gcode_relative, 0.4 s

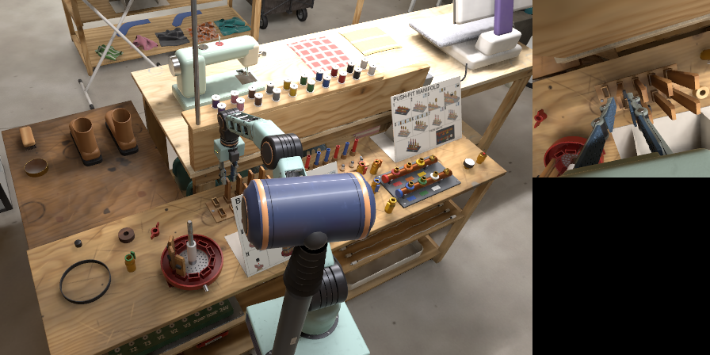R 671 49 139, 0 0 -100, 16 -99 0, 26. Base. Camera -443 394 1378, 63 -28 -72, -33 -94 8

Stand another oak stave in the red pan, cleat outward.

G91 G1 X-0.5 Y0.3 Z-13.2 A-0.1 B0.0 C0.2 S0.0
